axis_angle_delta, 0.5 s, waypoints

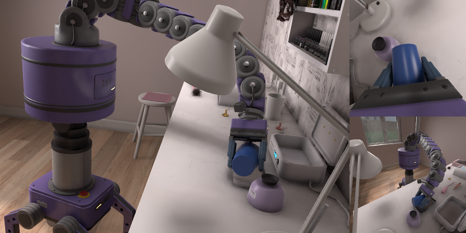R 735 -225 50, 13 -62 -77, -99 0 -17, 70. Base. Camera 817 -1060 463, -31 89 -34, 93 36 9

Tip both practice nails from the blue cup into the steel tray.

position: 0.3 -0.6 0.2; rotation: -1.00 0.04 0.00 4.8; gripper: 6.0
base: 0.0 0.0 0.0
